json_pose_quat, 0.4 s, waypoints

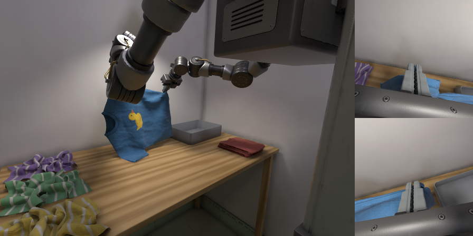R 765 -15 334, 76 6 -64, 7 -100 0, 3. L 743 261 410, 76 11 -64, 14 -99 0, 3. Base. Camera -194 462 391, 84 -50 -21, -51 -86 2
{"right": {"position": [0.765, -0.015, 0.334], "rotation": [0.017, -0.906, -0.032, -0.423], "gripper": 0.003}, "left": {"position": [0.743, 0.261, 0.410], "rotation": [0.029, -0.903, -0.063, -0.423], "gripper": 0.003}, "base": [0.000, 0.000, 0.000]}

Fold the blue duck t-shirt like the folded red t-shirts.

{"right": {"position": [0.769, -0.013, 0.397], "rotation": [0.027, -0.876, -0.045, -0.480], "gripper": 0.001}, "left": {"position": [0.741, 0.262, 0.473], "rotation": [0.033, -0.874, -0.060, -0.480], "gripper": 0.000}}
